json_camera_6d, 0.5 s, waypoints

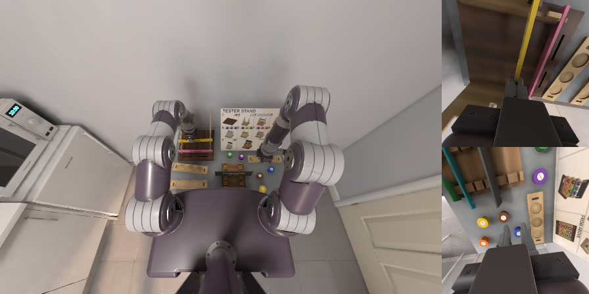R 232 78 846, 0 50 87, 1 -87 50, 23. L -196 -47 978, -8 49 87, 1 87 -49, 5. Base. Head 0 60. Camera 924, 0 -50 -87
{"right": {"position": [0.232, 0.078, 0.846], "rotation": [-1.000, -0.007, -0.001, 0.005, -0.868, 0.496], "gripper": 0.023}, "left": {"position": [-0.196, -0.047, 0.978], "rotation": [0.997, 0.034, 0.074, 0.006, 0.874, -0.486], "gripper": 0.005}, "base": [0.000, 0.000, 0.000], "head": [0.001, 1.047]}

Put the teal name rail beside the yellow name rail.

{"right": {"position": [0.232, 0.077, 0.847], "rotation": [-1.000, -0.006, 0.000, 0.005, -0.868, 0.497], "gripper": 0.023}, "left": {"position": [-0.197, -0.043, 0.985], "rotation": [0.996, 0.038, 0.080, 0.006, 0.873, -0.488], "gripper": 0.020}, "base": [0.000, 0.000, 0.000], "head": [0.000, 1.046]}
